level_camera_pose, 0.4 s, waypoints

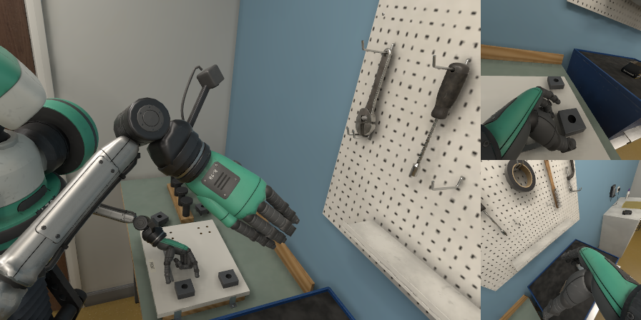R 62 277 431, 40 67 63, 77 13 -63, 96, tips 15 -12 123, 21 106 124, 4 106 125, -13 107 122, -28 104 102. L -97 816 782, 28 65 -70, -92 -1 -38, 53, tips 15 -1 125, 15 -94 126, 6 -44 73, -10 -40 64, -22 -39 60. Base. Camera 852, 5 44 90, 99 -11 0
R516569358540567563577513437096t500500500i500500500m500500500r500500500l500500500 L476704445528565430408499462053t500500500i500500500m500500500r500500500l500500500 B500500500

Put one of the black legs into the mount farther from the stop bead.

R515569358 L471694484531586460422499438055t500501500i500499500r500500502l501499500
